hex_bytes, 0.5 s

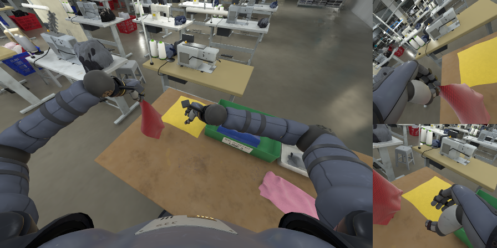R 3 463 399, -46 88 10, 9 -6 99, 34, tips 15 22 125, 21 71 126, 4 71 126, -12 72 122, -27 74 110. L -209 379 438, 3 98 18, -14 18 -97, 0, tips 15 -45 122, 21 -58 125, 4 -57 124, -12 -55 122, -28 -57 109. Base. Head 0 52. Camera 666, 0 79 61, 100 0 0

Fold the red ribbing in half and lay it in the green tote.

7D77C08D082AADF8246DB7F97E47FD8068208047FF8148037FF82D8028038157F983281C6E784A7EA7D6FFF800800800800800800800800800800800800800800800800800800800800
